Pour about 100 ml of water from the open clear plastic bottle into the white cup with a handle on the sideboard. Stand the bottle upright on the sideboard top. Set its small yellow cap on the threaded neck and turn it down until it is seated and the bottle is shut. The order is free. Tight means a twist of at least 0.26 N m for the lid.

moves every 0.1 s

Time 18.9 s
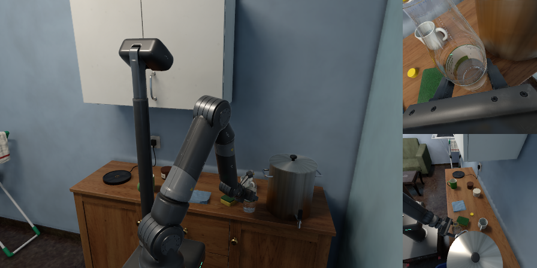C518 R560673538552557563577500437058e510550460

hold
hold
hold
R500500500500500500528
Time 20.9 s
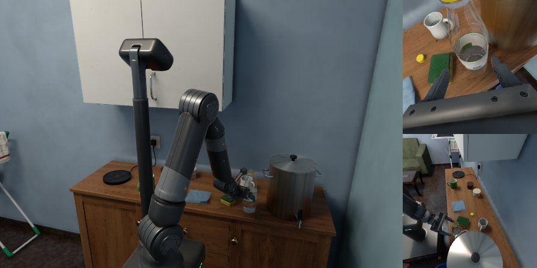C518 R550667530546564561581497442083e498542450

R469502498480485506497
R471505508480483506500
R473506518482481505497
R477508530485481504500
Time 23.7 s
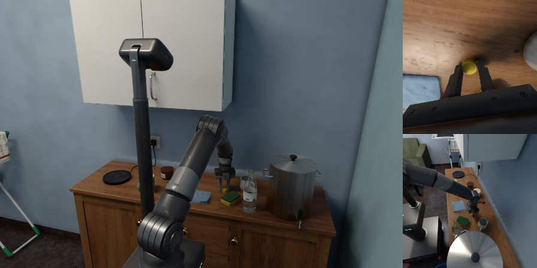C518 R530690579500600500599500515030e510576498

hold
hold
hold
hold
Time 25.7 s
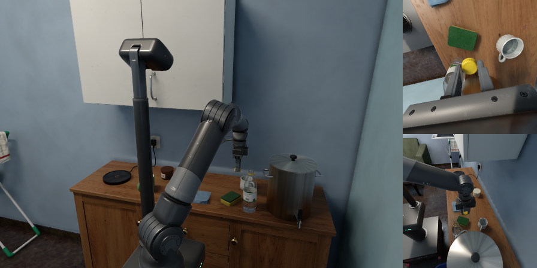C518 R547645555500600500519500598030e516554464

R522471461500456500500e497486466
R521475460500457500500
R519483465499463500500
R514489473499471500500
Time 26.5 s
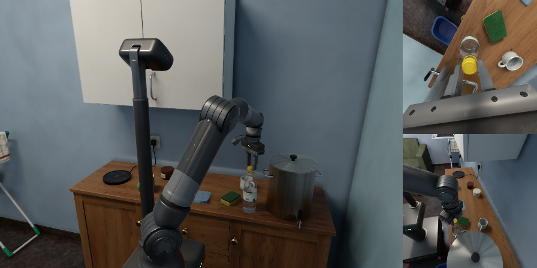C518 R558634535500600500445500584030e515549448

R500502501
hold
R500500500
hold
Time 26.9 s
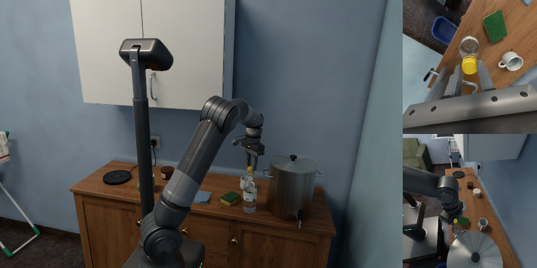C518 R558635535500600500445500584030e516549448

hold
hold
R501501501
R503502501
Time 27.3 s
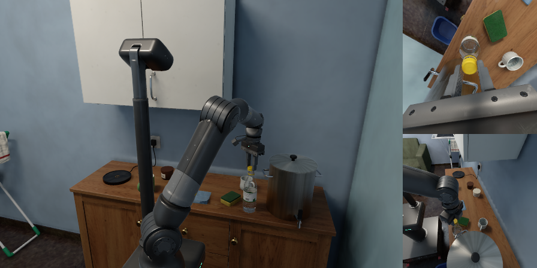C518 R558635535500600500445500584030e516549448

R503502501
R501502500
R500502500
R500502500
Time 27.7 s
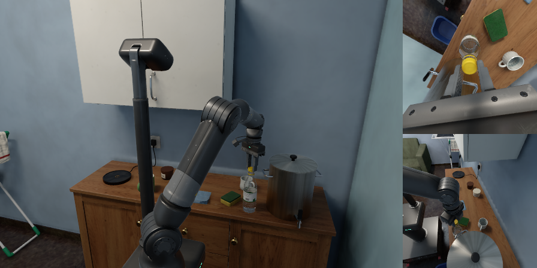C518 R559636535500600500445500584030e516549448

R500502500
R500503500
R500503500
R500503500
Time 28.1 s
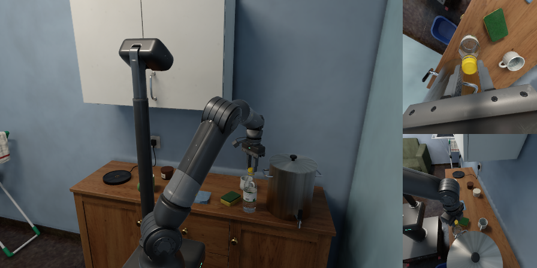C518 R559637535500600500445500584030e517550448

hold
hold
hold
R500503499
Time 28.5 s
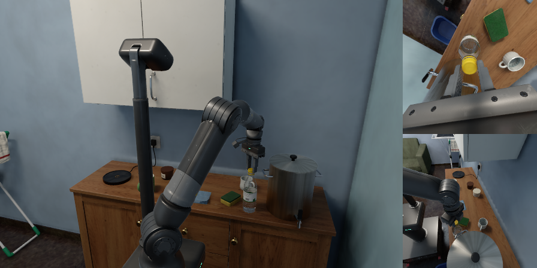C518 R559637535500600500445500584030e517550448

R500508499
R500512500500501500500
R500516500500504500500
R500518500500512500500
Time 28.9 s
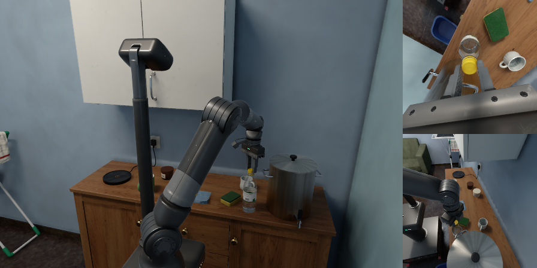C518 R559638535500600500447500585030e517550449

R500519499500524500500
R500519500500535501500
R501519500500543501500
R500519500500547500500
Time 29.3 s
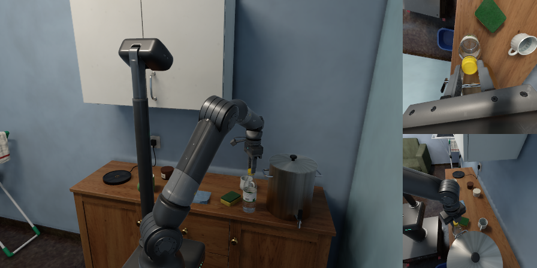C518 R559638535500600500488500599030e514549451

R500519500501549500500
R500519500501550500500
R500519501500550500500
R501519501500550500500
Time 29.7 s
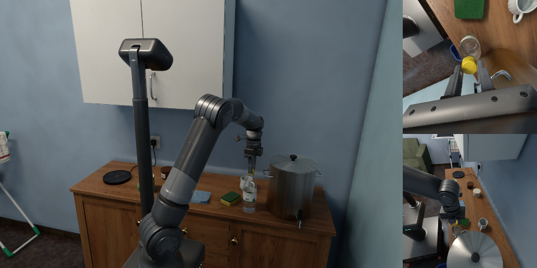C518 R559638535500600499554500584030e511548453

R501519501501550500500
R500519500501550500500
R500519500501550500500
R501519501501550500500
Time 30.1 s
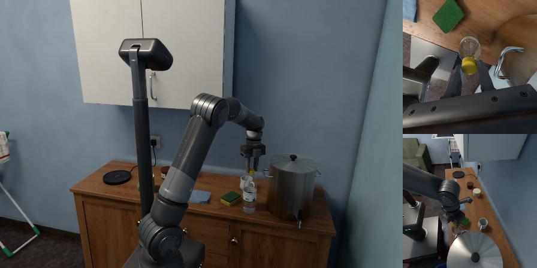C518 R558638535500600500596500529030e507547455

R501519501500550500500
R501520501500550499500
R501520500500550499500
R501520500500550499500
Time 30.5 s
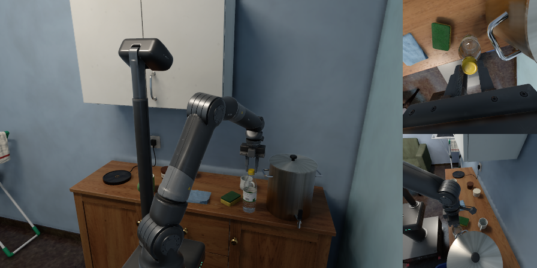C518 R558638535499600499592500461030e505547458

R501519500500550499500
R501519500500550499500
R501520500500550499500
R501520500500550499500
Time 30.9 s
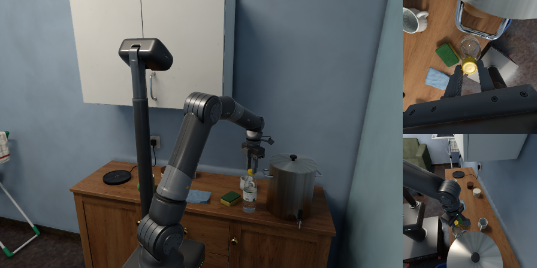C518 R558639535499600500545500411030e502547459

R501519500500550500500
R502519499500550500500
R501520499500550500500
R501520499500550499500
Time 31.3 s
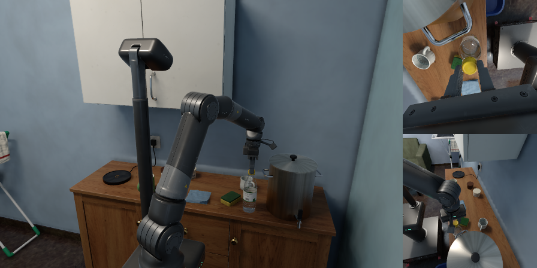C518 R558639535499600500478500403030e500546461

R501520500500549500500
R501519500500544500500
R501520500499537500500
R501520499500530500500
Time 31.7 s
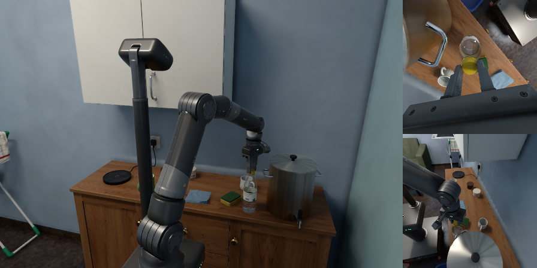C518 R558639535500600500426500433030e498547463

R501520499500525500500
R501520499500521500500
R501520499499517500500
R500520499499511500500
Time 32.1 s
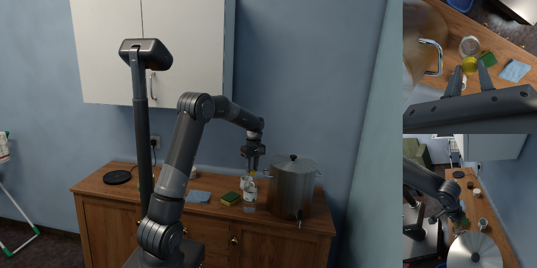C518 R559639536500600501409500458030e496547464

hold
hold
R499522497500503501500
R499524497500505501500
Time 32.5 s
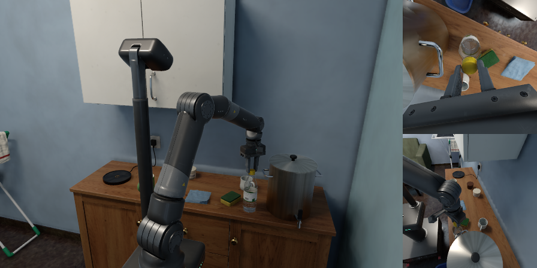C518 R559639536501600501407501462030e496547464

R499525497499507501500
R499525498499509501500
R498525498499507501500
hold
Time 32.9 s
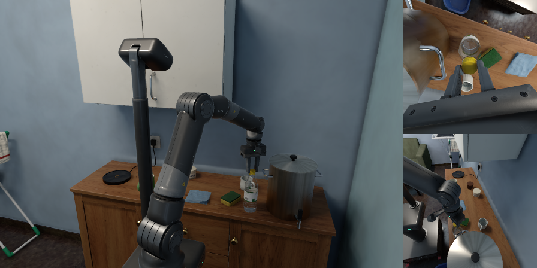C518 R559639536501600501404501471030e496547465

hold
R498525499
R499525500499502501500
R499525500499504501500
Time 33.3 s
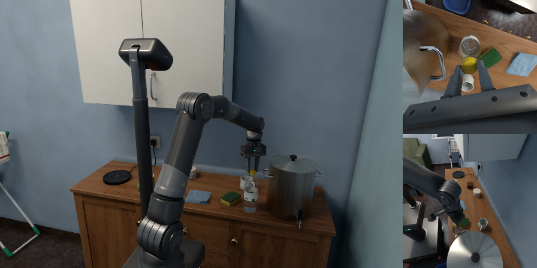C518 R559639536501600500404501472030e496547465

R498525499500506501500
R501500501500500500500
hold
hold
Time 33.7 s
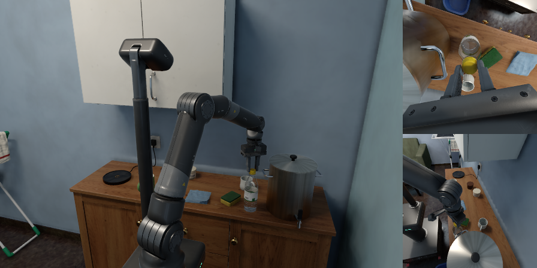C518 R560639536501600500404501472030e496547465

R499502500
hold
R499501500500500500523
R499500500
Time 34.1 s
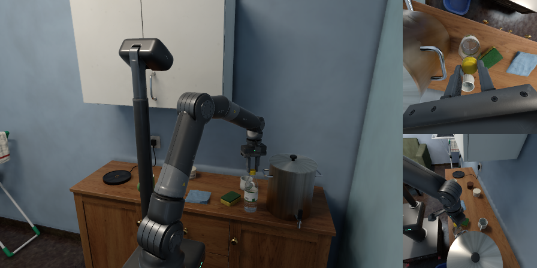C518 R560639536501600500404501472030e496547465

R499499500
R500496500
R499491499500500500515
R495487494
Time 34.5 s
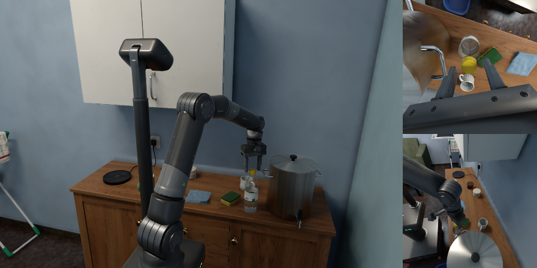C518 R560638536501600500404501472055e496547465

R489484488
R482486478
R476489471
R477493473
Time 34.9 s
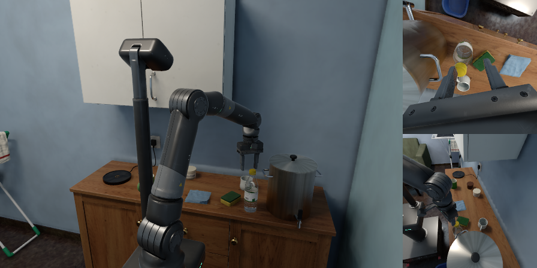C518 R553632528501600500404501472055e490542456

R483496481
R491499490
hold
hold
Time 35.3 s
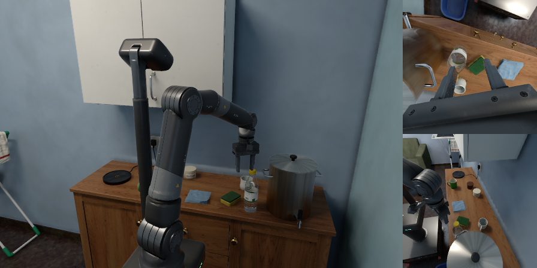C518 R548631522501600500404501472055e486540450

hold
hold
hold
hold
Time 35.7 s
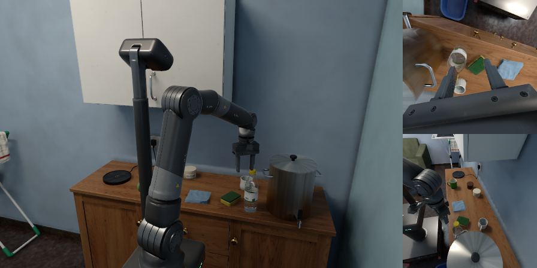C518 R548631523501600500404501472055e486540450

hold
hold
hold
hold
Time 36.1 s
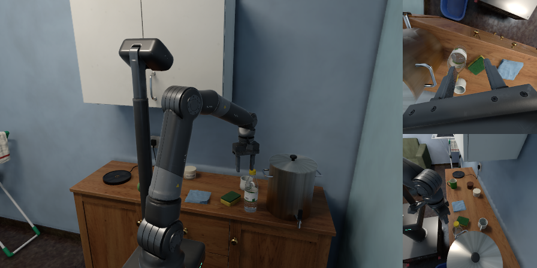C518 R548631523501600500404501472055e486540450

hold
hold
hold
hold
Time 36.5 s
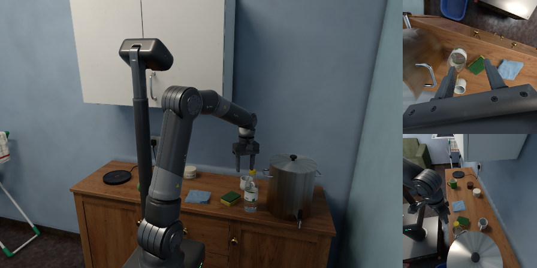C518 R548631523501600500404501472055e486540451

hold
hold
hold
hold
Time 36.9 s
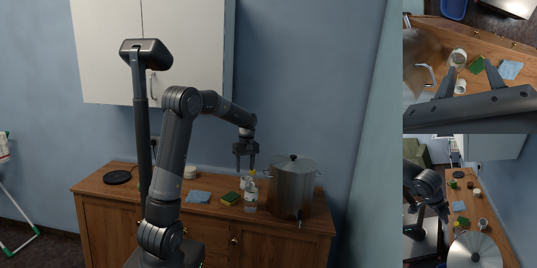C518 R548631523501600500404501472055e486540451

done
